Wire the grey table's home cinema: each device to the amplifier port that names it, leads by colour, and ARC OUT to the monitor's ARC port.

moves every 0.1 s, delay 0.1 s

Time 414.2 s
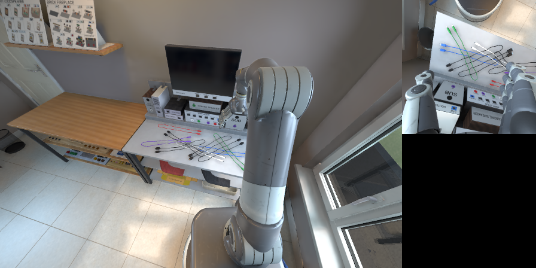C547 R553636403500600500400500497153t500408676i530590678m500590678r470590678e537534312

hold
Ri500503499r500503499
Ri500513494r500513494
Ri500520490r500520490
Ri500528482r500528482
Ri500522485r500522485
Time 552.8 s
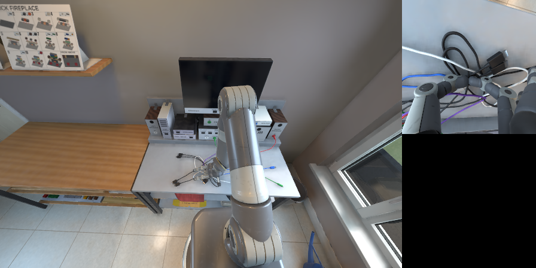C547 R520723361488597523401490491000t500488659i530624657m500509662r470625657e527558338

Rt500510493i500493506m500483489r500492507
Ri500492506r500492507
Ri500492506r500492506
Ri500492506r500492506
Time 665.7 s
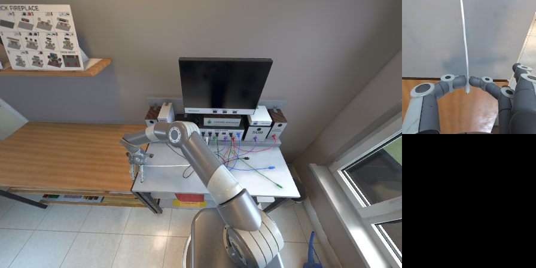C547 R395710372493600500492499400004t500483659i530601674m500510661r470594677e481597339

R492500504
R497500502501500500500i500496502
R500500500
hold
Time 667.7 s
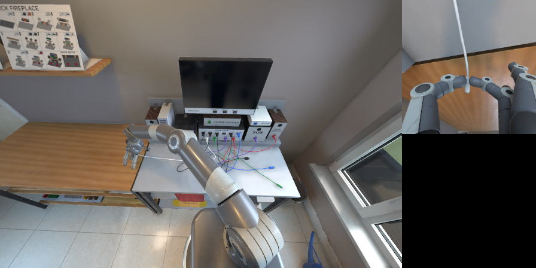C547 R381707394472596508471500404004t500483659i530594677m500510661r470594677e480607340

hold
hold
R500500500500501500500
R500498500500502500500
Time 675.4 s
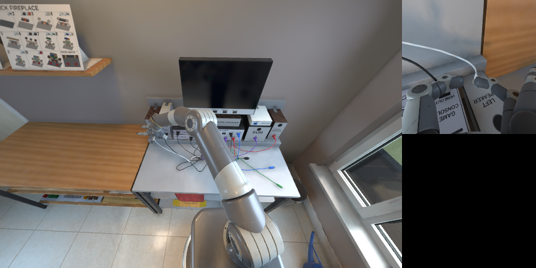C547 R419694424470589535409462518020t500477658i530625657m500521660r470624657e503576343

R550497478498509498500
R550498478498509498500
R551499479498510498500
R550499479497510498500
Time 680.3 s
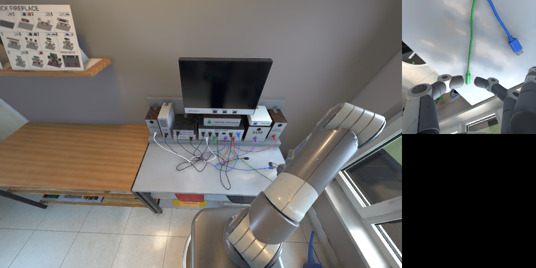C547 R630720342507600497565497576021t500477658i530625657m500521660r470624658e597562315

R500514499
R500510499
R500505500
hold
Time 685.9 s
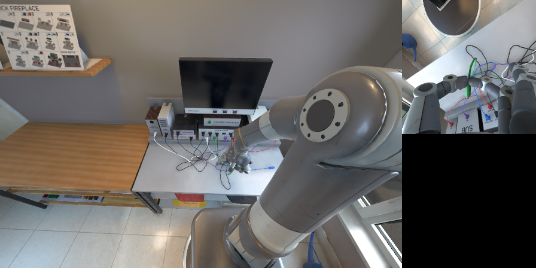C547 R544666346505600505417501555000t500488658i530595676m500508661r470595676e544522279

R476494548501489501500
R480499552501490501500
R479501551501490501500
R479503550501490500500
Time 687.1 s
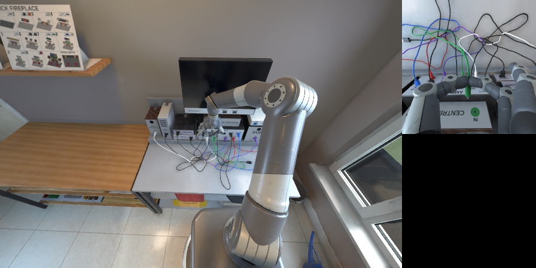C547 R518669412501600507401500510000t500487658i530595676m500508661r470595676e557553332

R496505528502495500500e496518516
R499504519e497512510
R500503513
R500501506
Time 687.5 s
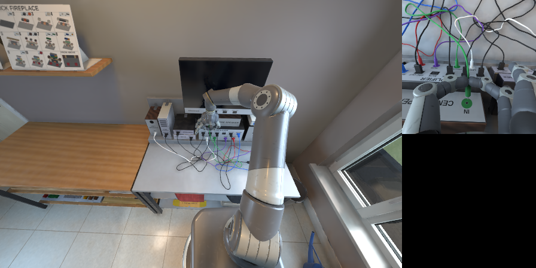C547 R516672423501600509400500505000t500487658i530595676m500508661r470595676e555560338

hold
hold
hold
hold
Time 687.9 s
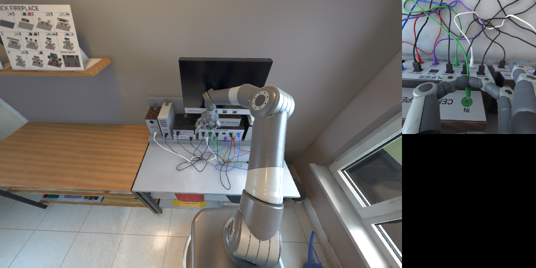C547 R516672424501600509400500505000t500487658i530595676m500508661r470595676e555560338

hold
hold
hold
hold
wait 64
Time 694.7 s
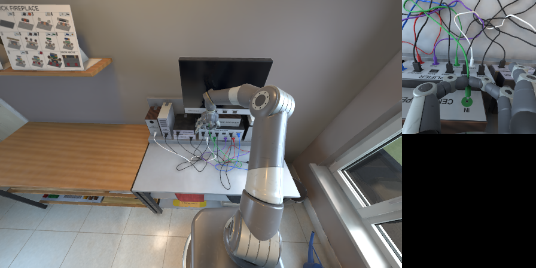C547 R516672424501600509400500505000t500488658i530595676m500508661r470595676e555560338

hold
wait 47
R501501506
R502503511499500499500
R501504511499501498500
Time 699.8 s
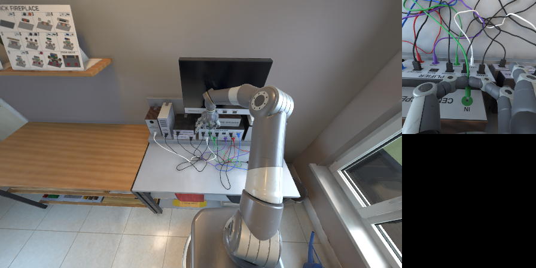C547 R516672427501600509400501505000t500488658i530595676m500508661r470595676e554562340

R500503508
R500501505
R501502504
R500502505
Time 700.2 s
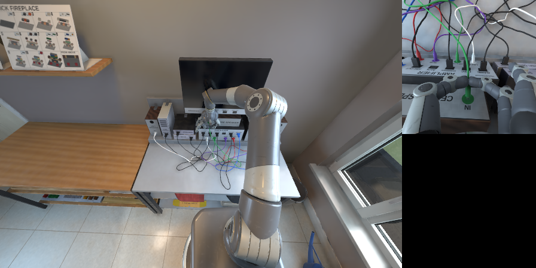C547 R517674429502600508400502505000t500488658i530595676m500508661r470595676e552564342

R500500505
R500499503
hold
hold
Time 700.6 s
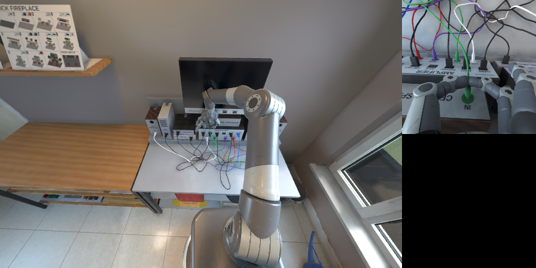C547 R517674430502600508400502506000t500487658i530595676m500508661r470595676e552565342

hold
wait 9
Rt500511494i500499500m500483489r500499500
R501499502t500509495m500486491
R501496502t500507496m500488493
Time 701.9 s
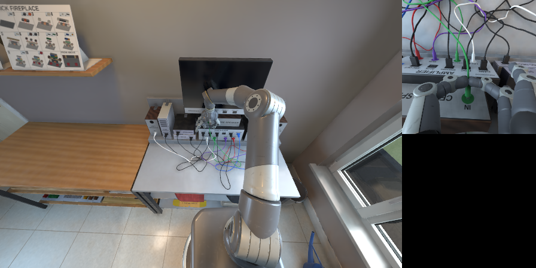C547 R517674430502600509400502506000t500488658i530594676m500508661r470594676e552565342

R500493502t500506496m500490494
R500491503t500506497m500491495
R500491504t500505497
R500491505m500492495
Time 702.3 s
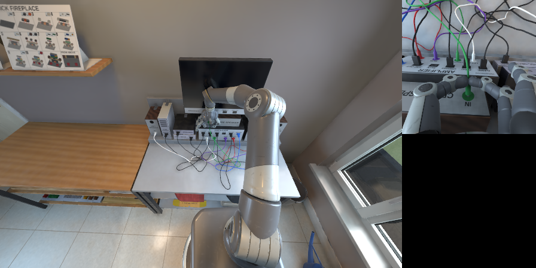C547 R517671430503600508400502506000t500487659i530594676m500509662r470594676e552564342

R500492507
R500494510m500492495
R500497512t500505497i500501500r500501500
R501497514i500502499r500502500
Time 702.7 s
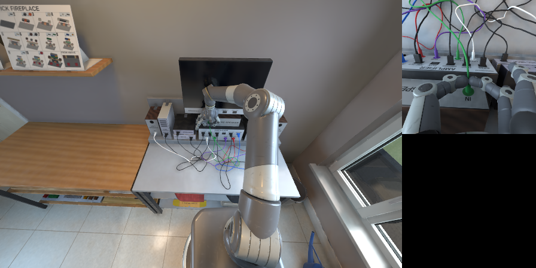C546 R517670432502600507400502506000t500487659i530594676m500509662r470594676e551565343

R502496516502499500500i500503499r500502499
Rr500502499
R502496516i500502499r500502499
Ri500502499m500493495
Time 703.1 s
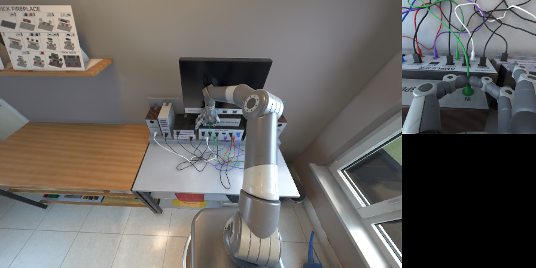C546 R517670433502600508400502506000t500486659i530597675m500509662r470597675e551566344

Rr500502499
R502496515t500505497i500502499r500502499
R502497512501499500500t500502497i500508496m500496496r500508496
R501498508t500498498i500516490m500503497r500518489
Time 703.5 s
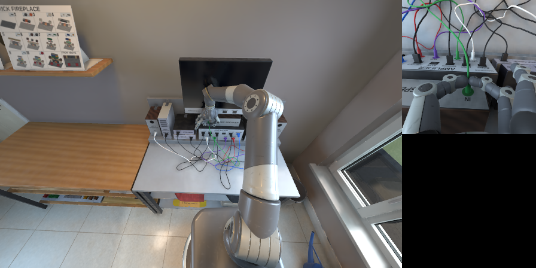C546 R517670433502600508400502506000t500486659i530600674m500509662r470600674e551565344

R500499504500500500500t500495499i500521487m500507498r500520487
R500499502t500494499i500519487m500508499r500517488
R501499501i500512491m500506501r500512491
R502497501t500495500i500505495
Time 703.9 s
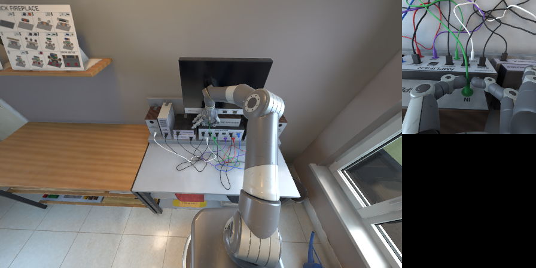C547 R516670432502600508400501506011t500482658i530622659m500516660r470621660e552564342

R501490496t500497500
R500482490499501500500t500496500i500503497m500504500r500502498
R503479479499507500500r500500499
R510480471499515500500t500498501i500505496
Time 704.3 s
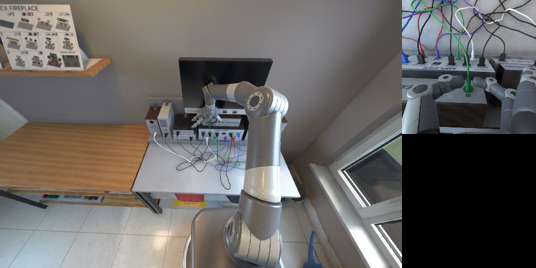C547 R517664427503600508401502511018t500478657i530621660m500519660r470624657e552558337

R523486467499524501500i500505496
R536494468500530501500r500501500e515475473
R543501471500532501500i500501499
R544504473499532501500i500501499
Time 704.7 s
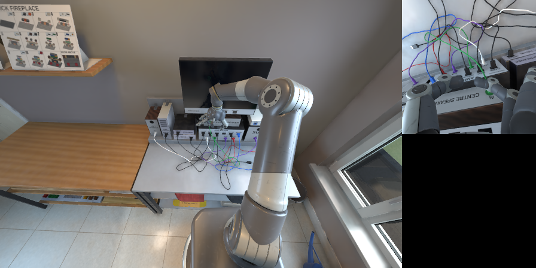C547 R531661413504600507414500551021t500477658i530624658m500521660r470626656e557547325

R544507475499532501500
R544510477499531500500
R546513478499530500500
R545516479500528500500
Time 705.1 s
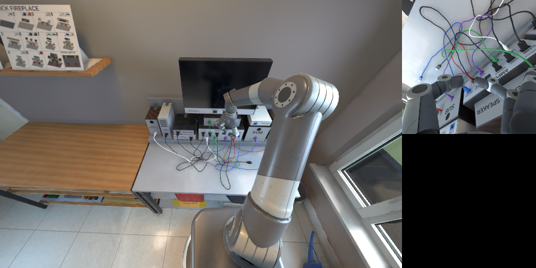C547 R551665402506600504448500585021t500477658i530624658m500521660r470624658e561542318

R543519481500527500500
R542523481500526500500
R541527483500523500500
R538530484500521500500e516509504
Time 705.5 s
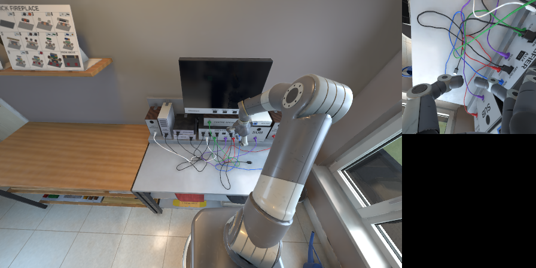C547 R570675393506600502485499599021t500477658i530624658m500521660r470624658e566543317

R534535486501519500500
R530540488501517500500
R522542491500513499500
R514542494500510499500
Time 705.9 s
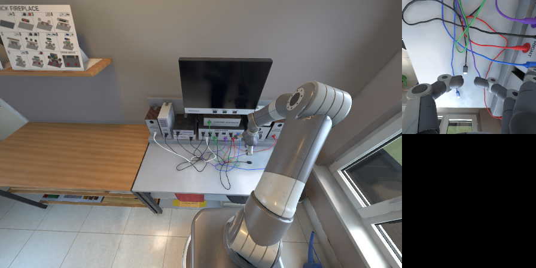C547 R583693388507600500512499599021t500477658i530624658m500521660r470624658e572550322

R507535497501506500500
R503526498501503500500
R501518499
R500512500
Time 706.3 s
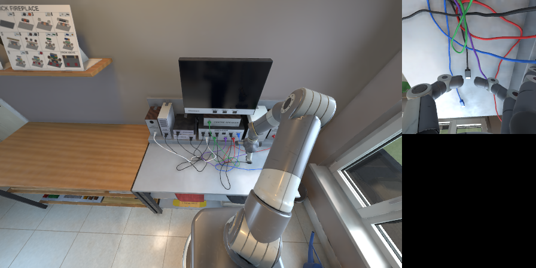C547 R585705387507600500518499598021t500477658i530624658m500521660r470624658e574557328

R499506501
hold
hold
hold
hold
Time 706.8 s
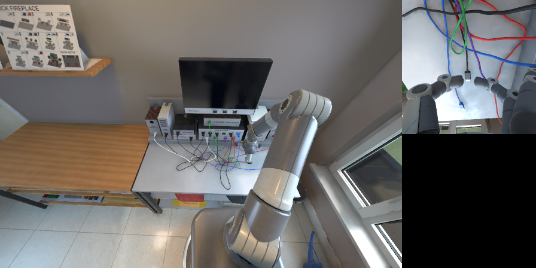C547 R585707387507600500518498598021t500477658i530624658m500521660r470624658e574558329

R503510499500498500500
R506522498500497500500
R507529498500496500500
R507530498500495500500
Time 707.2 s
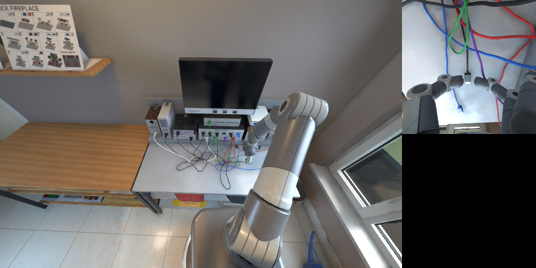C547 R587715386507600500514499599021t500477658i530624658m500521660r470624658e576563332

R504526498500496499500
R502520499
R501515499
R500510499
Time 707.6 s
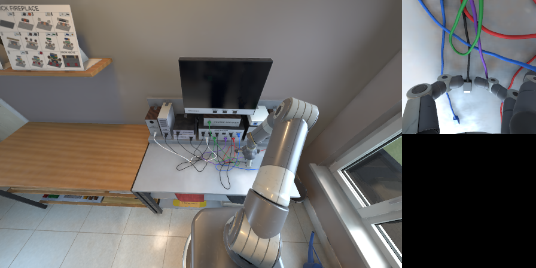C547 R588725386507600501510499599021t500477658i530624658m500521660r470624658e577570337

R500505499e505504500
Rm500499500e505502499
R500500500
hold
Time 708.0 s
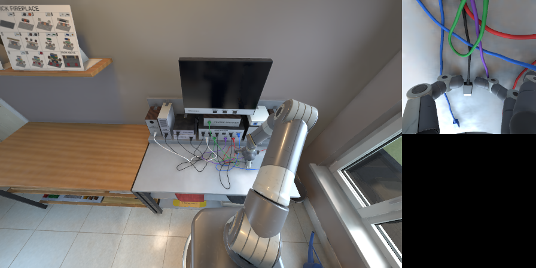C547 R588726386507600501510498599021t500477658i530624658m500521660r470624658e578571337

Rt500505500i500501499m500495500
hold
Rm500495500
Rt500504500m500495500
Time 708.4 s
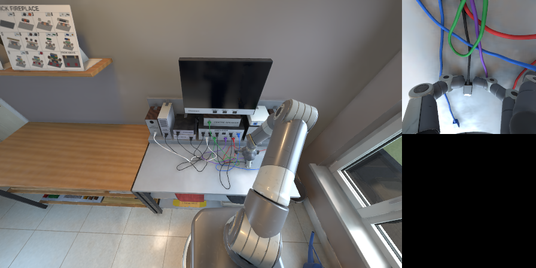C547 R588726386507600501510498599013t500481658i530623659m500517660r470624658e578571337

Rt500503500m500495500
Rt500504500m500494500
Rt500504499m500494499
Rt500504499m500494499
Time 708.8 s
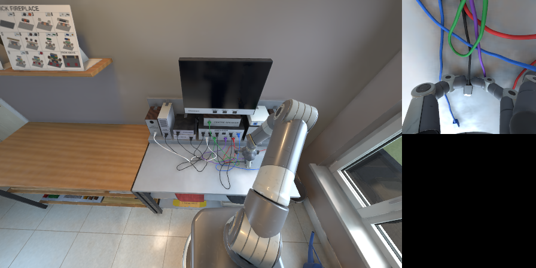C547 R588726386507600501510498599005t500484658i530623659m500512661r470624658e578571337

Rt500504499m500494499
Rt500504500m500495500
Rt500499500m500499500
Rt500503498i500500499m500494497r500499501
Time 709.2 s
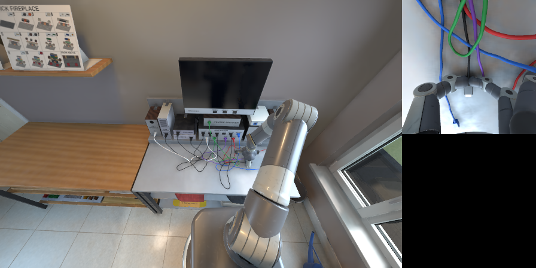C547 R588726386507600501510498599000t500487658i530623659m500509661r470624658e578571337

Ri500499501r500498502
Ri500498501r500497503
Rt500504498i500498502m500493496r500497503
Ri500497502m500492496r500496503
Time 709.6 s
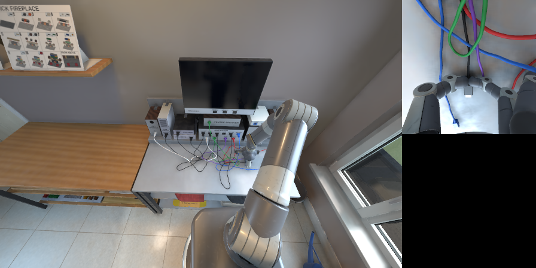C547 R588726386507600501510498599000t500487658i530622660m500509661r470621660e578571337

Rt500505497i500494505m500492495
Ri500496503m500491495r500498502
hold
R500501499t500506497i500498502m500490494r500501499
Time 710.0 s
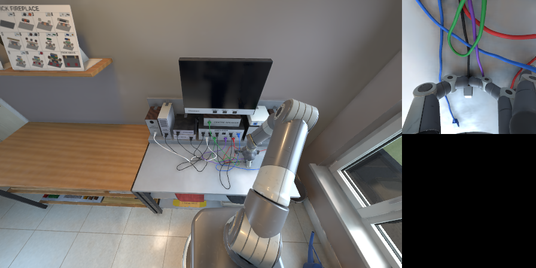C547 R588726386507600502510497599000t500487658i530618662m500509660r470616664e578571336

R500496499
R500489498t500507496i500497502m500488493r500498501
R500480498499500500500r500496503
R501474497t500508495i500498501m500487492r500495504
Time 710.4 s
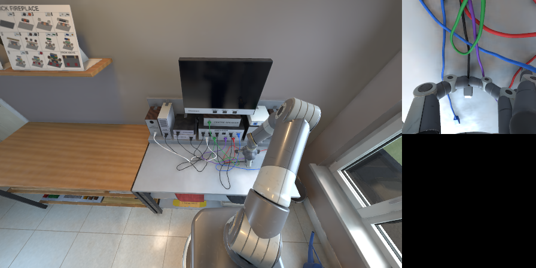C547 R588721385507600501510498599000t500487658i530615665m500509660r470615665e578567334

R503472493499502500500i500495503m500486491r500494504
R505472489499503501500t500509495i500493505m500485491r500497502
R508473487499503501500i500492505r500500499
R511475486499503500500t500510494i500493504m500484490r500498501
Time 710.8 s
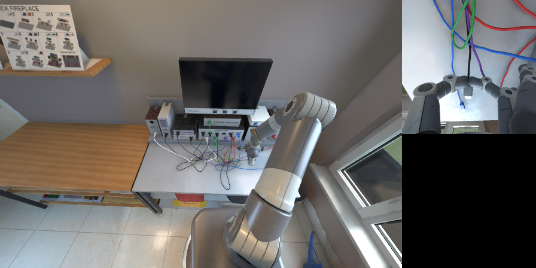C547 R590709381507600500514499599000t500487658i530609669m500508661r470610669e578558326

R518478486499503500500m500483489r500496502
R526483485499504500500t500511493i500495503m500482488r500493504
R533489485499504500500i500495502r500493504
R536494486499503500500i500495503m500481488r500493504
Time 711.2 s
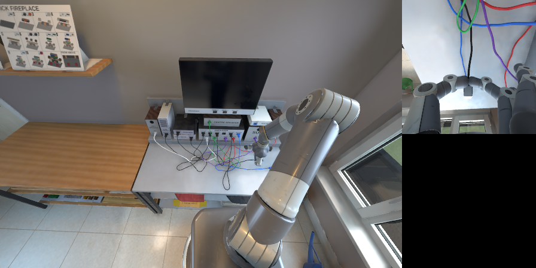C547 R601701374507600499519500598000t500488658i530602673m500508661r470604671e582552318

R537496487499504500500
R538496488500504500500t500512492i500497501m500480486r500495503
R537495487500504500500
R537495486500503500500t500513492i500497501m500479486r500496502
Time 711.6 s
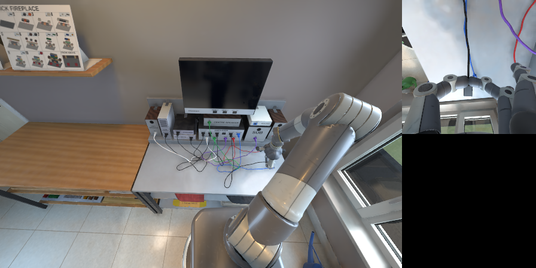C547 R617699368507600498525500597000t500488658i530597675m500508661r470599675e589553313

R537496487500503500500i500498501
R538496487500504500500
R538495487500504500500i500498501r500498500
R537495487500504499500e516505486
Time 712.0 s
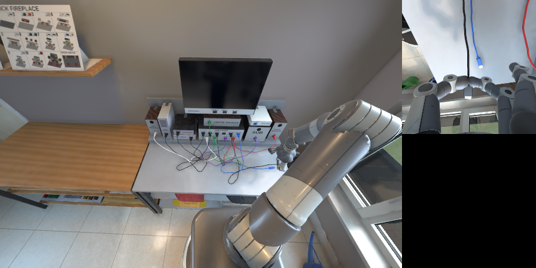C547 R634697362506600498530500595000t500488658i530596676m500508661r470596676e595555307

R536493486e515505486
R532489486e510501486
R514478489500495500500e500490484
R494468492500489500500e488479482
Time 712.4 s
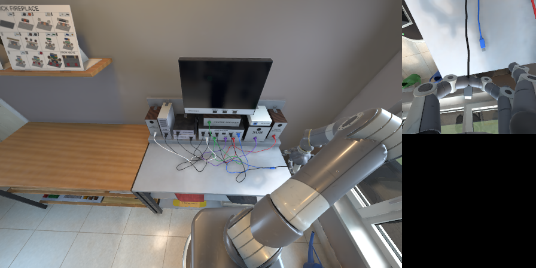C547 R646691356506600498529500596000t500488658i530595676m500508661r470595676e599554300

R478463495500485500500
R468464499500484500500
R466466500499484500500
R465466500499484500500
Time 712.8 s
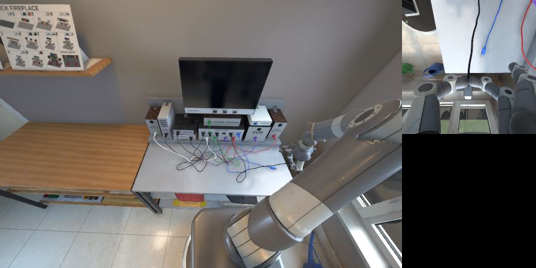C547 R634675355508600500505500600000t500488658i530595676m500508661r470595676e589541292

R464466501500483500500
R463467504500482501500
R461471508499481501500
R458474513499479501500
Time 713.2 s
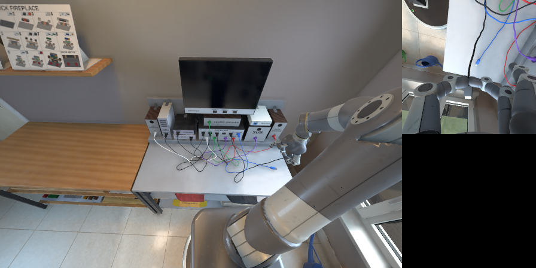C547 R616659358508600502473500596000t500488658i530595676m500508661r470595676e576532286

R455478519499476501500
R454481523499475501500
R455483525500475501500e492496501
R455484525500474501500
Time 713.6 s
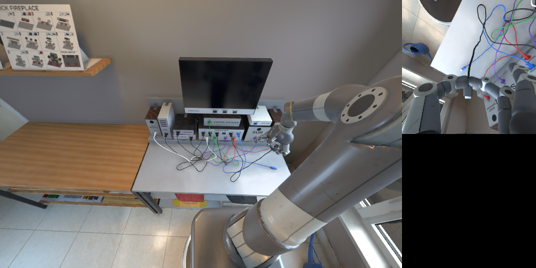C547 R596651368506600504439500579000t500488658i530595676m500508661r470595676e569529285

R455484524500474501500
R455483525500475501500
R459480525500476500500
R464477527500477500500
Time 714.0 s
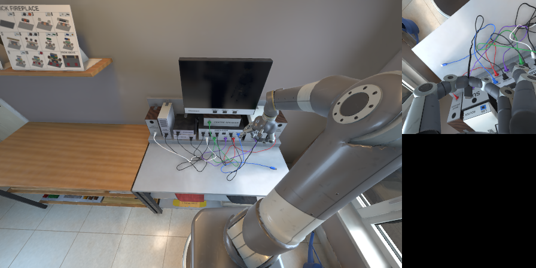C547 R579644378505600506416501554000t500488658i530595676m500508661r470595676e565528288

R469483534501479500500
R474492543501482500500
R476500548501483501500
R478506549501483500500
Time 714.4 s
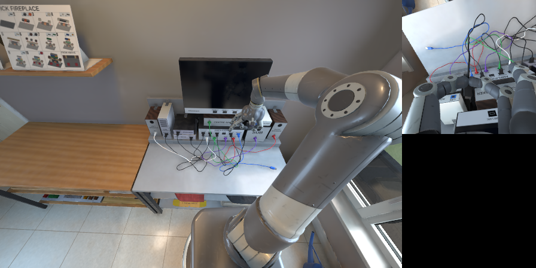C547 R567639396502600507404500526000t500488658i530595676m500508661r470595676e569534299

R481510547502485500500e513527539
R484511544502487500500
R490510536502490500500
R495507527502493500500
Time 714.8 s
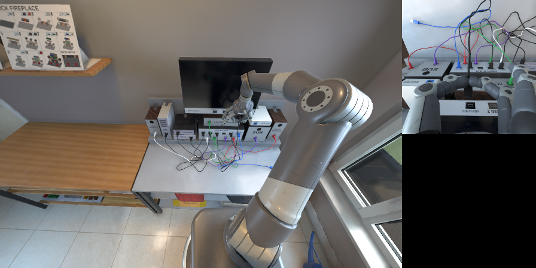C547 R560644415501600509400500506000t500488658i530595676m500508661r470595676e573545316

R499505518
R501503513
R501502507
hold
